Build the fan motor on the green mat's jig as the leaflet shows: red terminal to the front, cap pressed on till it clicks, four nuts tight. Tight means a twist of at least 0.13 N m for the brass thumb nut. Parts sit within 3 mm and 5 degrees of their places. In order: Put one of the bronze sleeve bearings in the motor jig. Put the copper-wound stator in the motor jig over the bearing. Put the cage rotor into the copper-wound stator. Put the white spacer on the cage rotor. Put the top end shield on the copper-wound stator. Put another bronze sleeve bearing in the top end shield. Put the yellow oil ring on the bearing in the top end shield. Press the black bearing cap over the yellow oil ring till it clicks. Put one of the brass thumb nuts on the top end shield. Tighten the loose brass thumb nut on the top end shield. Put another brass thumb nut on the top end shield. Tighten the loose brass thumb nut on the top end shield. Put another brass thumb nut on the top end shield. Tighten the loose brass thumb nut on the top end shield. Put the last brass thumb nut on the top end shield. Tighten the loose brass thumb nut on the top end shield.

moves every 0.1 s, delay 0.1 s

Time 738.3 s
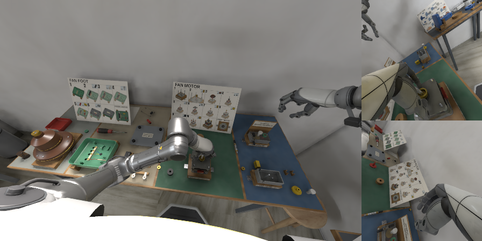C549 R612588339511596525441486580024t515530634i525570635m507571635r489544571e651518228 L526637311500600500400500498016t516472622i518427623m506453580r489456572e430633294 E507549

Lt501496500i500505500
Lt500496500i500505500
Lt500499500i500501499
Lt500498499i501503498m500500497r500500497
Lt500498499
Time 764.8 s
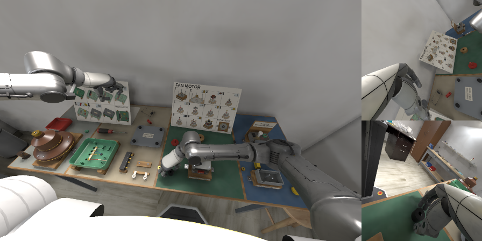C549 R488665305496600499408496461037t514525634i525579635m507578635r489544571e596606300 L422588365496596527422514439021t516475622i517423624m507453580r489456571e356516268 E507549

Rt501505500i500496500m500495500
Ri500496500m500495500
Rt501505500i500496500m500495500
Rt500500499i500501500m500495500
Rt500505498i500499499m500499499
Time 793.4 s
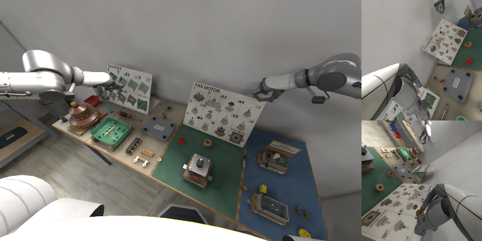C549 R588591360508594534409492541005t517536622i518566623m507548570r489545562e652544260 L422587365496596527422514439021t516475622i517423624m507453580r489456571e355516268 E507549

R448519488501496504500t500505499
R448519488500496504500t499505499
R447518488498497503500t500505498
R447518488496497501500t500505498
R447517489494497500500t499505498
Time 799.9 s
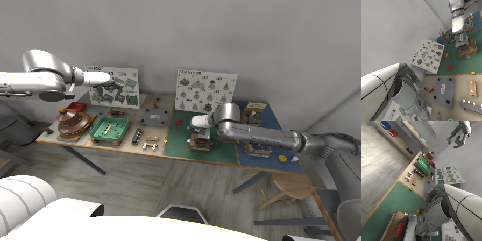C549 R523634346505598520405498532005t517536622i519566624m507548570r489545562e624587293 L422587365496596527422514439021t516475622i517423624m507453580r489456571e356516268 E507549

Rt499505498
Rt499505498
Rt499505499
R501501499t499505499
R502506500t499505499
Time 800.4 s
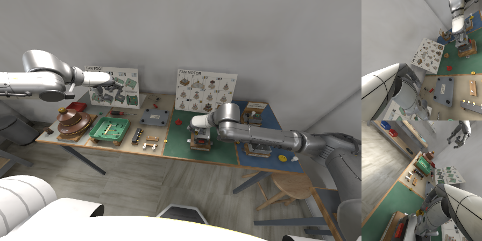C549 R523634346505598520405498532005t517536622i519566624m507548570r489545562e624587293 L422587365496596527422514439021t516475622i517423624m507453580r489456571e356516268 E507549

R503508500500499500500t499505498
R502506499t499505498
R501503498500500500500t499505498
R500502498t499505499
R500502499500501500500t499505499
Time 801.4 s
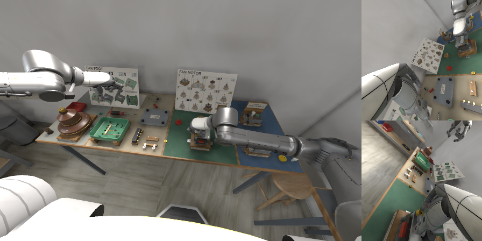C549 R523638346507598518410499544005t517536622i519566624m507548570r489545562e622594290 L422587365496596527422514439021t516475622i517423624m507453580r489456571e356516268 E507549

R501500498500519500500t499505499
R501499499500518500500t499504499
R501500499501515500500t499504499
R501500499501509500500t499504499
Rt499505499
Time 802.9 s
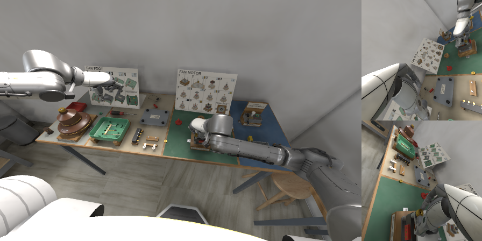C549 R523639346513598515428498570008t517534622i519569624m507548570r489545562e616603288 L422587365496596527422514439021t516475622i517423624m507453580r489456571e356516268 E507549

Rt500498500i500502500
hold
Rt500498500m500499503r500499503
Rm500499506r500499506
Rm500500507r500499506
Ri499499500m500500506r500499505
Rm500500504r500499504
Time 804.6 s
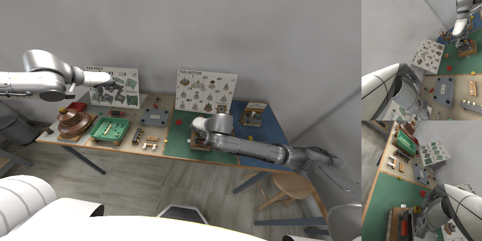C549 R524639350516597517428500570009t517532622i518569624m507547580r489543571e614602291 L422587365496596527422514439021t516475622i517423624m507453580r489456571e355516268 E507549

R482498480i500501500e489507504
R497498473t501505499i500501500
R514499482t502508498
R525500502t501502499
R520500517
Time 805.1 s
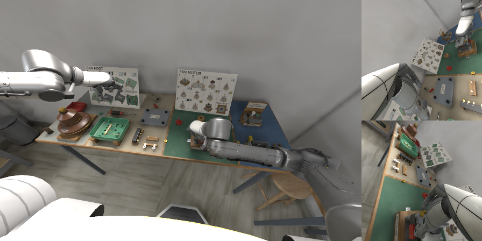C549 R524638344516597517428499569011t517533622i518574625m507547580r489543571e617603288 L423587365496596527422514439021t516475622i517423624m507453580r489456571e356516268 E507549

R505501524t500499501
R488500516i500494499
R477498497i500498500
R482498480i500499500
R497498473i500501500
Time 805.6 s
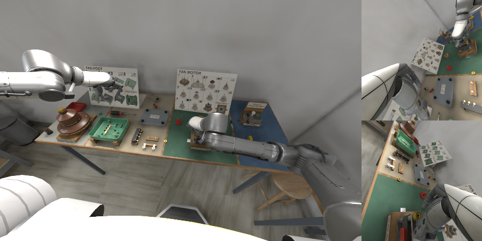C549 R520639346516597517428500570016t515526624i518569624m507547580r489543571e612604291 L422587365496596527422514439021t516475622i517423624m507453580r489456571e355516267 E507549

R514498482t502508498
R525500501t501503499
R520501517t500501500
R505501525t500499500i500494499e497490511
R488500516i500493498e485496517
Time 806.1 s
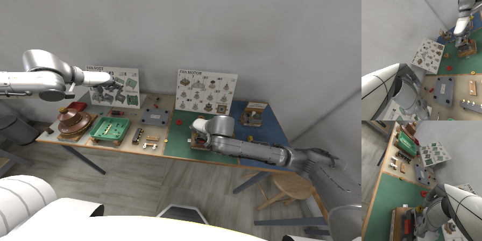C549 R526639349516597517428500570010t517533622i518571624m507547580r489543571e617601289 L422587366496596527422514439021t516475622i517423624m507453580r489456571e356516268 E507549

R477499496i500498500
R481498480
R497498473
R515498482t501508498
R525500501t500503500
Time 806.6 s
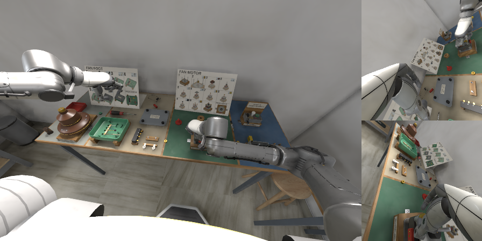C549 R523638343516597517428500569010t517532622i518570624m507547580r489543571e616604289 L422587365496596527422514439021t515475622i517423624m507453580r489456571e356516268 E507549

R520500518t500501500
R505501525i500494498
R488500516t500499500i501494498
R477499496i500499499
R481498480
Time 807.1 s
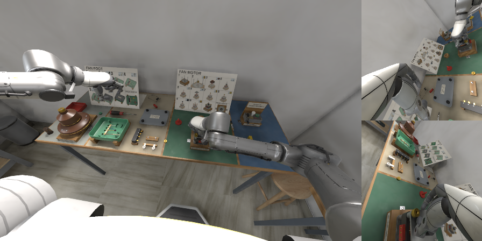C549 R522639349517597517428500570013t516528623i518569623m507547580r489543571e613602291 L422587365496596527422514439021t516475622i517423624m507453580r489456571e355516268 E507549

R497498472t501504499
R514498481t502508498
R525500501t501503499
R520501518t500501500
R506502526t500499500i500494499e497490511
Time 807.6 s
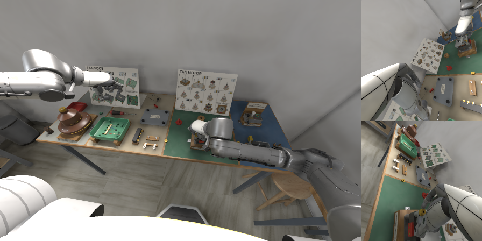C549 R526638346516597517428500569011t517533622i517574624m507547580r489543571e618602288 L423587366496596527422514439021t516475622i517423624m507453580r489456571e356516269 E507549

R488501517i501494499e485497516
R477498496i500499500
R481498480
R497499472t501505499
R515498481t502508499
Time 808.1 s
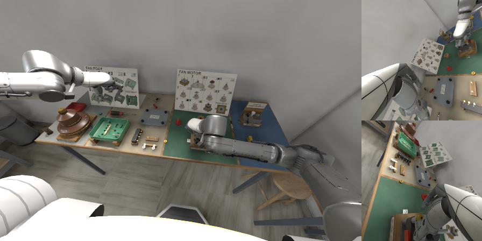C549 R520639344516597517428500569011t516530622i518569624m507547580r489543571e613604290 L422588365496596527422514439021t516475622i517423624m507453580r489456571e356516268 E507549

R525499501t500503500
R520500518t500501500
R505501525t500499500
R488501516i501494498
R477499497i500498500
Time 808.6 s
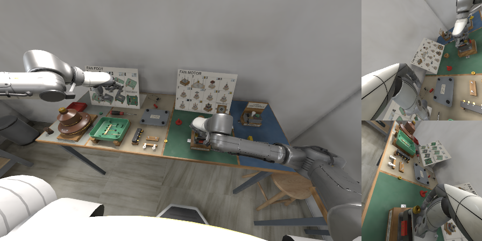C549 R524639350516597517428500570009t517532622i518569623m507547580r489543571e614602291 L422588365496596527422514439021t516475622i517423624m507453580r489456571e355516268 E507549

R482498480i500499500
R497498472i500501500
R514498482t502508498e516498488
R525500502t501503499e520489491
R520500518t500501500e512487500
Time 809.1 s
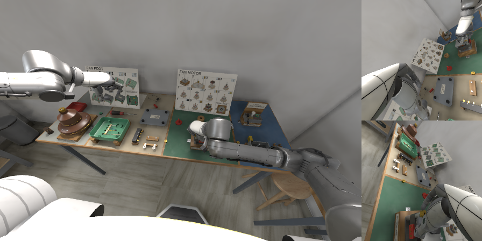C549 R524638344516597518428499569011t517533622i518574624m507547580r489543571e617603289 L422587365496596527422514439021t516475622i517423624m507453580r489456571e356516269 E507549

R505501524i500494499
R488501515i500494499
R477499496t500499500i500499500
R478498484
R485499484t501504499
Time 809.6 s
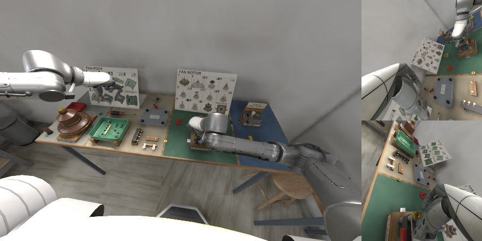C549 R520639347516597517428500570017t515525623i518569623m507547580r489543571e612603292 L422588365496596527422514439021t516475622i517423624m507453580r489456571e355516268 E507549

Rt502509498
Rt502509498
hold
Rt502509498
R504499498t502510498
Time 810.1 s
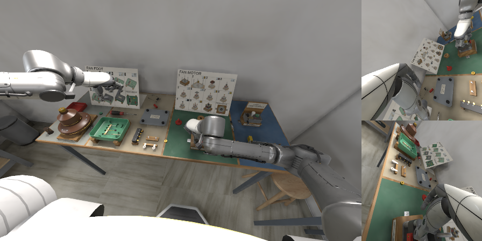C549 R518639346516597517428500570014t516528623i518569624m507547580r489543571e611604293 L422587366496596527422514439021t516475622i517423624m507453580r489456571e356516269 E507549

R511500490t502511498
R519500490
R525499503t500501500
R520499516t499495501
R506500521
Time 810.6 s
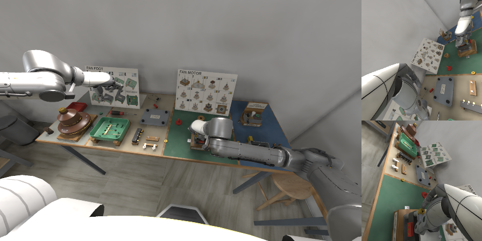C549 R526639346516597517428500569007t517536621i518573624m507547580r489543571e618602288 L422587365496596527422514439021t516475622i517423624m507453580r489456571e356516268 E507549

R489500513t499496501i500496499
R478499496i500499500
R482498481
R496499474e502505494
R512499483t501507498
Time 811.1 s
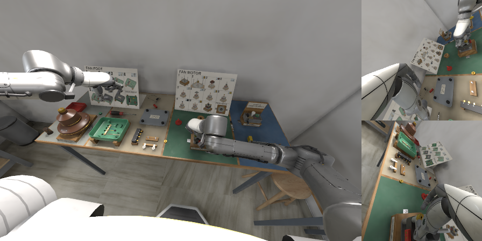C549 R520639344516597517428500569011t516530623i518569624m507547580r489543571e613604290 L422588365496596527422514439021t516475622i517423624m507453580r489456571e356516268 E507549

R523500503t501502499
R520500518
R506500523
R490500513i500496498
R478499495i500499499
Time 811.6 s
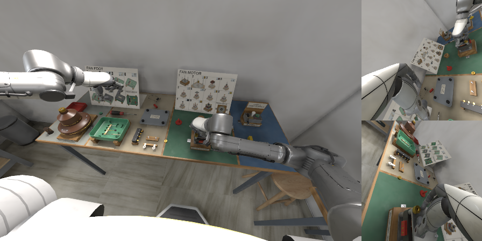C549 R524639350516597517428500570009t517533622i518569624m507547580r489543571e615601291 L422587365496596527422514439021t516475622i517423624m507453580r489456571e355516268 E507549

R482499480
R496499474i500500501
R512499484t501507499
R523499503t500502500
R520500517
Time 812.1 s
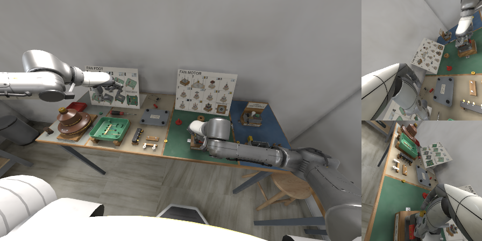C549 R524639344516597517428499569011t517533622i518573625m507547580r489543571e617603289 L422587365496596527422514439021t516475622i517423624m507453580r489456571e356516268 E507549

R506501522t500499500
R489500513i500495498
R478498495i500499499e482504512
R482498480e489507504
R497499475e502506493
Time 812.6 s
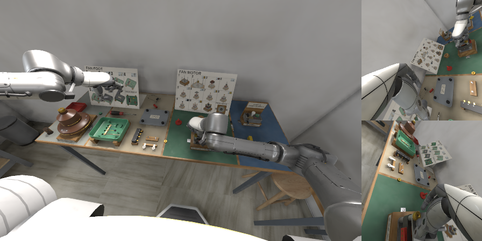C549 R520639346516597517428500569014t516527623i518569623m507547580r489543571e613603292 L422588365496596527422514439021t516475622i517423624m507453580r489456571e355516268 E507549

R513500484t501506499e513501488
R523500503t500502500e518491491
R519500517
R506501523
R490501514i500496499
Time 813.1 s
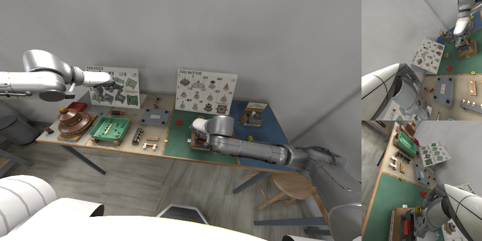C549 R526639349516597517428500570009t517533622i518570624m507547580r489543571e617600290 L422587366496596527422514439021t516475622i517423624m507453580r489456571e356516268 E507549

R479499495i500499500
R482498479
R496499474
R512499484t501506498
R523500503t500501499
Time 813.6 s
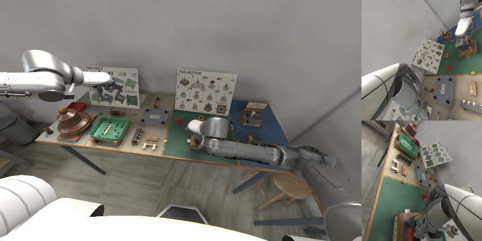C549 R522639343516597517428500570009t517532622i518569624m507547580r489543571e615603289 L422587365496596527422514439021t516475622i517423624m507453580r489456571e356516268 E507549

R520500518
R506501523
R490501513i500496499
R478499495i500499500
R481498480
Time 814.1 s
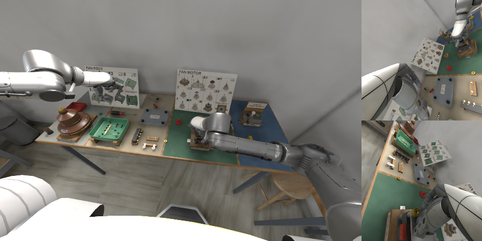C549 R522639349517597517428500570013t516529622i518569624m507547580r489543571e613602291 L422588365496596527422514439021t516475622i517423624m507453580r489456571e355516268 E507549

R496499474
R513500484t501506500e514498490
R524500503t500502500
R520500518
R506501523
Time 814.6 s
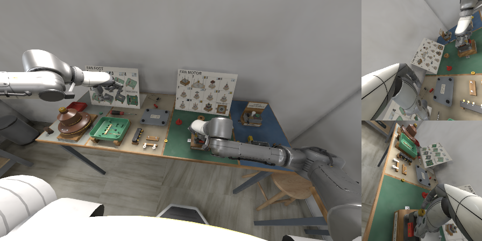C549 R526639346516597517428500569011t517533622i518572625m507547580r489543571e619601289 L423587366496596527422514439021t516475622i517423624m507453580r489456571e356516269 E507549

R490500513i500496499
R479498495
R481498480i500500499
R496500474i500501500
R512501484t501505499
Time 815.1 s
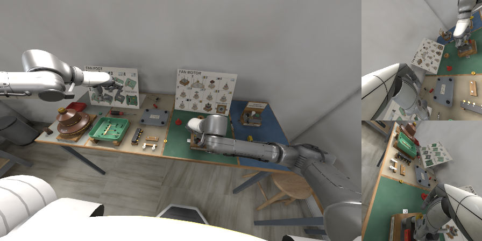C549 R520639344516597517428500570010t517531622i518569623m507547580r489543571e613603291 L422587365496596527422514439021t516475622i517423624m507453580r489456571e356516268 E507549

R523500503t500501500
R520499518
R507500524i499496499
R490501514
R478499495
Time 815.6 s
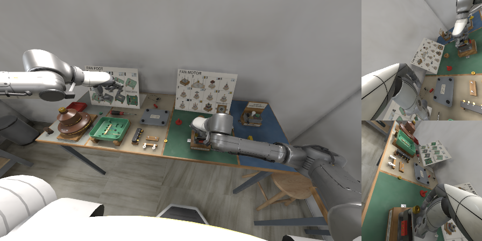C549 R524639350516597517428500570010t517532622i518570624m507547580r489543571e615601291 L422587365496596527422514439021t516475622i517423624m507453580r489456571e355516268 E507549

R479498482
R486499483
Rt501508498
hold
Rt501506498
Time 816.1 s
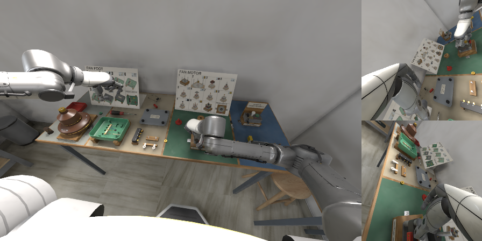C549 R519639346517597517428500570013t516529623i518569623m507547580r489543571e612604292 L422587366496596527422514439021t516475622i517423624m507453580r489456571e356516268 E507549

Rt501507498
R503499497e503496500
R510499490t501508499
R518499491t501506499
R524500503t500500501
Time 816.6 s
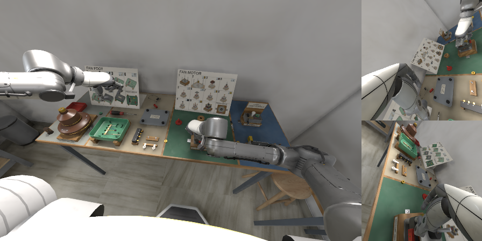C549 R522639343516597517428500570005t517536621i518569623m507547580r489543571e616603289 L422588365496596527422514439021t516475622i517423624m507453580r489456571e356516268 E507549

R519499516t499497501
R506500522t499496501
R490501514
R479499495i500499500
R482499480
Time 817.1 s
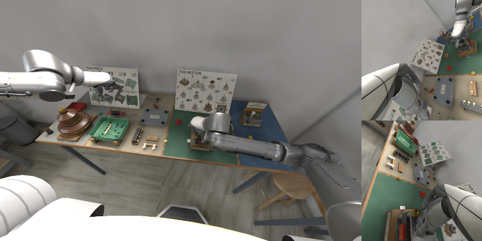C549 R522639349517597517428500570013t516529623i518569623m507547580r489543571e614601292 L422588365496596527422514439021t516475622i517423624m507453580r489456571e355516268 E507549

R496499474
R512499484t501506498
R523500503t500502499
R520500517
R506501523
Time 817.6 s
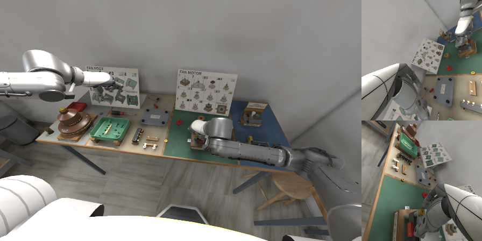C549 R526639346516597517428500569010t517533622i518572624m507547580r489543571e618601289 L423587366496596527422514439021t516475622i517423624m507453580r489456571e356516269 E507549

R489501513i500496499e487498514
R478498495i500499500
R482498480
R496499474
R512500484
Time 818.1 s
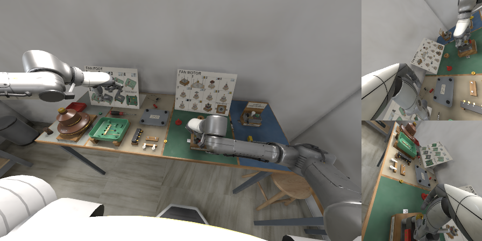C549 R520639344516597517428500570010t517531622i518569624m507547580r489543571e614603291 L422588365496596527422514439021t516475622i517423624m507453580r489456571e356516268 E507549

R523500503
R520500518
R507501523
R490501513i500496499
R478498495i500499499
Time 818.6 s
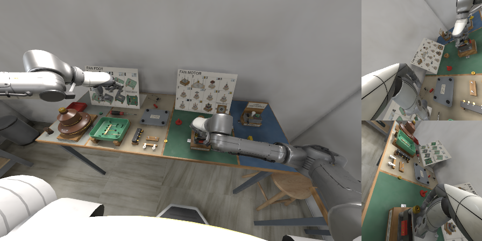C549 R524639350516597517428500570009t517532622i518569624m507547580r489543571e615601291 L422587365496596527422514439021t516475622i517423624m507453580r489456571e355516268 E507549

R480498482
R493499481
R506500491
R512500501
R510499505
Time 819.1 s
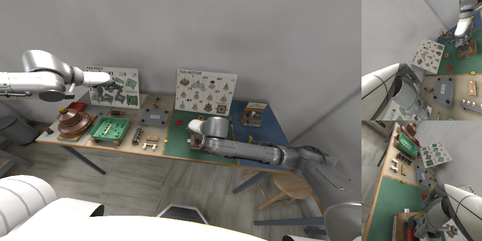C549 R522639345516597517428500570009t517532622i518569623m507547580r489543571e615603290 L422587365496596527422514439021t516475622i517423624m507453580r489456571e356516268 E507549

hold
hold
R500499499
hold
R501499499500497500500t500498500i500502500
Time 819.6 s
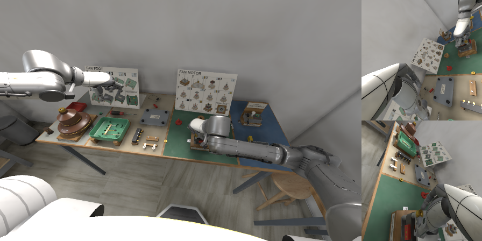C549 R523639346516597517428500570009t517532622i518569623m507547580r489543571e615602290 L422587365496596527422514439021t516475622i517423624m507453580r489456571e356516268 E507549

R501498499500490500500e509487503
R501497499500484500500
R502496499500482500500
R501497498500481501500
R501499498500481501500
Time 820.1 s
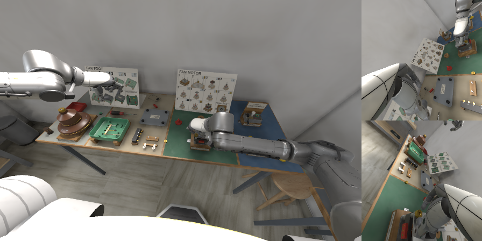C549 R523638346512597521413500549012t516531622i518571623m507547580r489543571e621594292 L422587365496596527422514439021t516475622i517423624m507453580r489456571e356516268 E507549

R501499499500481501500
R502500499500481500500
R502501499500481500500
R501502499499481500500
R501501499499484500500
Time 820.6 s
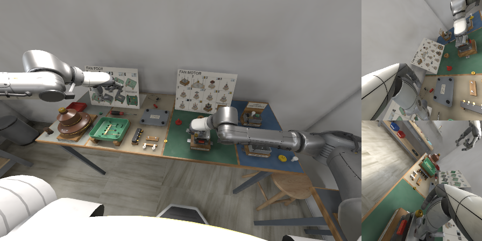C549 R523639346505597524401500516012t516531622i518571623m507547580r489543571e625583295 L422587365496596527422514439021t516475622i517423624m507453580r489456571e356516268 E507549

hold
hold
R501500499500500501500
hold
hold
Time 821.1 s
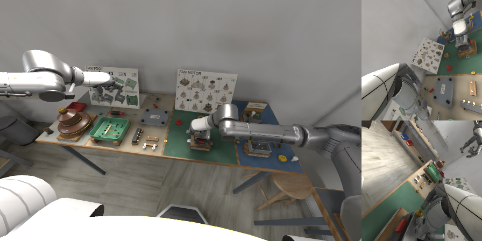C549 R523639346502597524400500509012t516531622i518571623m507547580r489543571e625580296 L422587365496596527422514439021t516475622i517423624m507453580r489456571e356516268 E507549

hold
Rt500502500i500498500
Rt501504500i500496500
R501499498
Rt501504500i501496500
Rt501504500i500500501
Rt501504500
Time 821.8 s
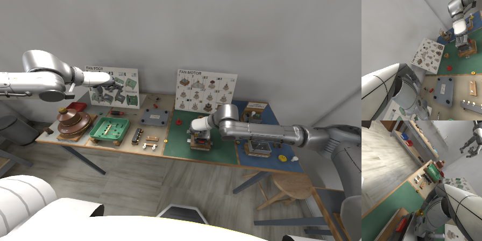C549 R523639346502597524400500509006t517535622i518568624m507547580r489543571e625580296 L422587365496596527422514439021t516475622i517423624m507453580r489456571e356516268 E507549

Rt500505498i501493497m500500499
Rt501514495i503483492m500500497r500500497
Rt502522490i505476486m500500496
Rt502522491m500500496r500500497
Rt502523490i504478488m500500497r500500497
Rt502523490m500500497r500500497
